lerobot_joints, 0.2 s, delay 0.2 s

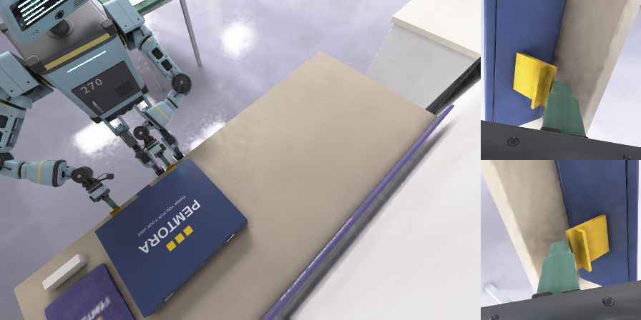R joints 60 62 -86 108 1 -46 -3, 503 -330 838, 76 0 -64, 64 1 76, 0. L joints 69 10 -97 92 5 -81 6, 496 -14 839, 76 0 -65, -65 -1 -76, 0. Torso joints 496. Base. Camera 1147 -13 1850, -37 25 -89, 66 75 -6
{"right_j1.pos": 60.2, "right_j2.pos": 62.0, "right_j3.pos": -86.2, "right_j4.pos": 108.3, "right_j5.pos": 1.2, "right_j6.pos": -46.2, "right_j7.pos": -3.1, "right_grip.pos": 0, "left_j1.pos": 68.6, "left_j2.pos": 10.3, "left_j3.pos": -96.8, "left_j4.pos": 91.6, "left_j5.pos": 5.0, "left_j6.pos": -80.7, "left_j7.pos": 6.2, "left_grip.pos": 0, "t1.pos": 495.6, "forward.pos": 0.0, "left.pos": 0.0, "turn_left.pos": 0.0}

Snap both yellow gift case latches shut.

{"right_j1.pos": 60.2, "right_j2.pos": 60.0, "right_j3.pos": -85.9, "right_j4.pos": 105.0, "right_j5.pos": 1.3, "right_j6.pos": -44.8, "right_j7.pos": -3.4, "right_grip.pos": 0, "left_j1.pos": 68.4, "left_j2.pos": 9.7, "left_j3.pos": -96.6, "left_j4.pos": 88.4, "left_j5.pos": 4.8, "left_j6.pos": -78.1, "left_j7.pos": 6.0, "left_grip.pos": 3, "t1.pos": 495.6, "forward.pos": 0.0, "left.pos": 0.0, "turn_left.pos": 0.0}
